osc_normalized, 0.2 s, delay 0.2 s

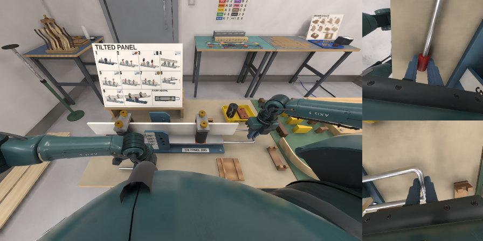R 341 -445 47, 1 0 -100, -24 -97 0, 12. L 323 62 14, 0 -5 -100, 96 -29 1, 21. Base. Head -15 49. Camera 105 -20 549, 64 -17 -75, -26 -97 0

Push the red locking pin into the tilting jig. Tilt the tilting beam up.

[0.001, 0.006, 0.149, 0.000, 0.000, 0.000, 1.00, 0.004, 0.002, 0.155, 0.027, -0.003, -0.001, 0.84, 0.000, 0.000, 0.000, 0.000, 0.000]
